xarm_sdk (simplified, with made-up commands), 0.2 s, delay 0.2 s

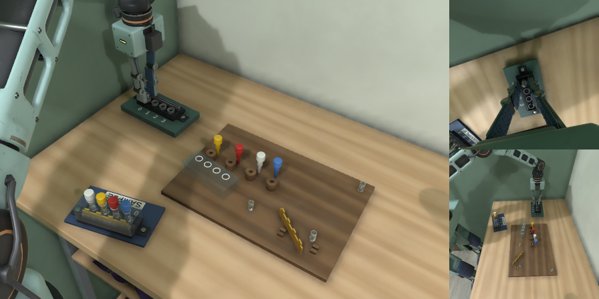R 609 275 58, 1 0 -100, 100 -7 1, 21. Base. Camera -22 -306 676, 63 36 -69, 52 -85 3
arm.set_servo_cartesian([609.2, 274.9, 57.9, 179.3, -0.1, 86.0])
arm.set_gripper_position(132)
base.move(0.0, 0.0, 0.0)

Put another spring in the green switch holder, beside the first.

arm.set_servo_cartesian([609.3, 274.9, 67.7, 179.3, -0.1, 86.0])
base.move(0.0, -0.2, 0.0)
